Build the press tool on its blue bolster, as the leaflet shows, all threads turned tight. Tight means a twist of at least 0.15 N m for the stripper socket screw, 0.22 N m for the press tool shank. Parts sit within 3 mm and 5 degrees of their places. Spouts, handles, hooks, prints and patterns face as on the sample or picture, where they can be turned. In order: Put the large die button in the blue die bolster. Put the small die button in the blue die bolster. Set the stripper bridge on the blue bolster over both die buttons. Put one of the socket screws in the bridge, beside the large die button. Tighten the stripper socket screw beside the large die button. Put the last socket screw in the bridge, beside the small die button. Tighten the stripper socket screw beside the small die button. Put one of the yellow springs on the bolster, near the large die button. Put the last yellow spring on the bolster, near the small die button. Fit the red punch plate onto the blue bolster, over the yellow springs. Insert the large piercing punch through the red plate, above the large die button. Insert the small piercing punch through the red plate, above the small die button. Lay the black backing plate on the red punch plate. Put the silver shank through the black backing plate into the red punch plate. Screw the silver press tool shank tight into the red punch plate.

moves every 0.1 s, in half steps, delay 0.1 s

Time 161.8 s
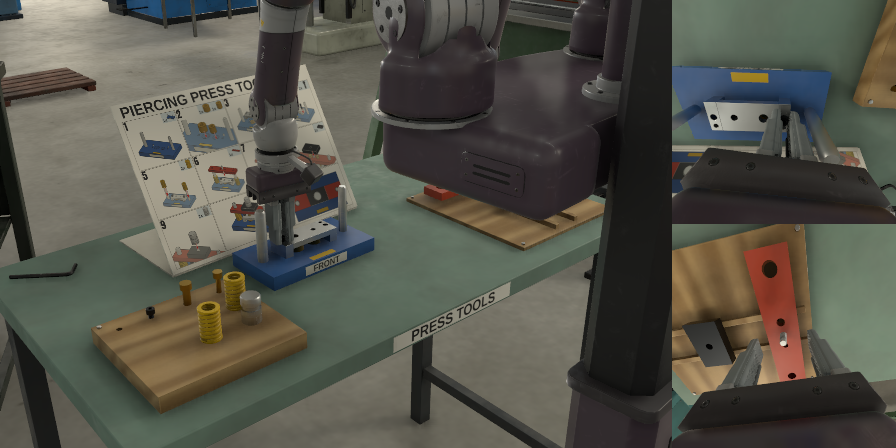C524 R568641625499600499438500579064e578523591 L475641547500600501406500467012e491522518

L499500497499602502500
L499498497500478500500
hold
hold
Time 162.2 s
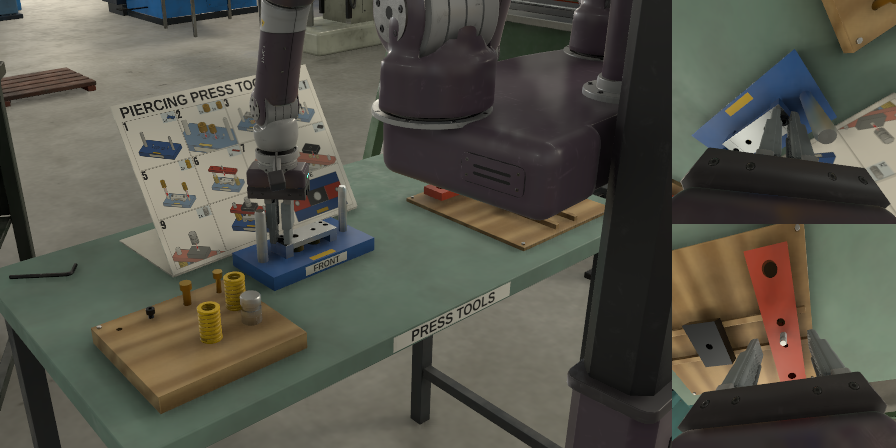C524 R568641625499600499438500579064e578523591 L475641547500600501401500488012e491522518

hold
hold
L499498497500546500500
L499498497500592500500
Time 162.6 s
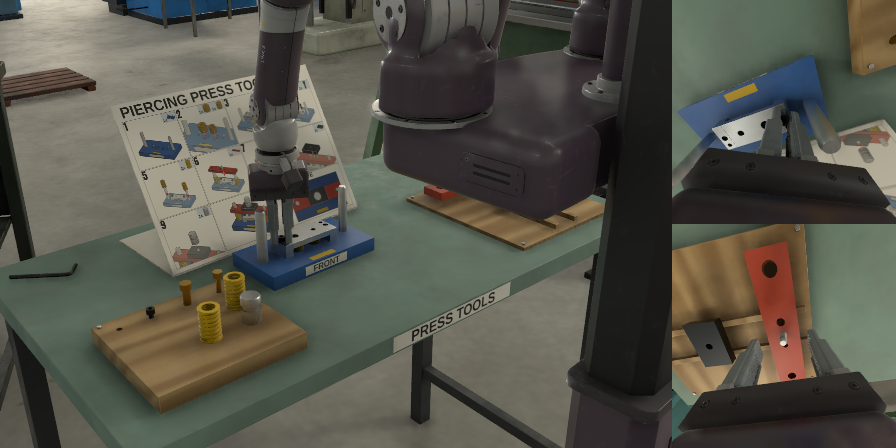C524 R568641625499600499438500579064e578523591 L475641547500600501400500498012e491522518

L499498497502608501500
L499498497502610501500
L499498497502612501500
L501498498502606501500
